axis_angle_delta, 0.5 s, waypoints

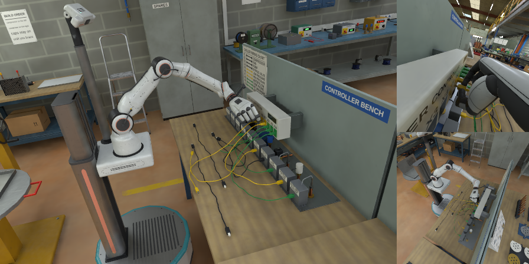R 801 -74 191, 43 -34 -84, -1 -93 37, 0, tips 26 51 154, 26 81 156, 9 64 88, -14 61 79, -31 59 72. Base. Camera 238 -1368 912, 15 87 -47, 97 -22 -11

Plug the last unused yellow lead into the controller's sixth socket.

position: 0.3 0.0 -0.1; rotation: 0.63 0.66 -0.41 0.1; gripper: 0.0; thumb: 0.2 1.3 -0.6; index: 0.2 -1.0 -0.5; middle: 0.0 0.0 0.0; ring: 0.0 0.0 -0.1; little: 0.1 0.0 0.0
base: 0.0 0.0 0.0
